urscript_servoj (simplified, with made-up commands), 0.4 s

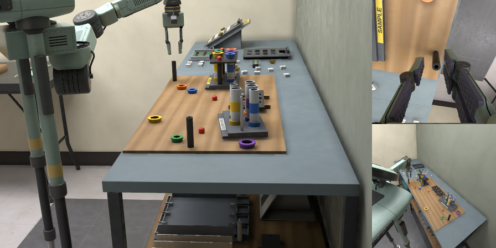R joints -68 108 76 75 75 108 101, 724 262 148, 0 -1 -100, -92 40 0, 31. Torso joints 573. Base. Camera -180 -1604 502, 43 85 -31, 89 -46 -5
servoj([-1.1843, 1.8913, 1.3180, 1.3099, 1.3015, 1.8883, 1.7678])
rq_move(188)
set_torso([0.573])
set_base([0.000, 0.000, 0.0000])

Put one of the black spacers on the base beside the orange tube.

servoj([-1.1848, 1.8753, 1.3409, 1.2521, 1.3397, 1.8758, 1.8399])
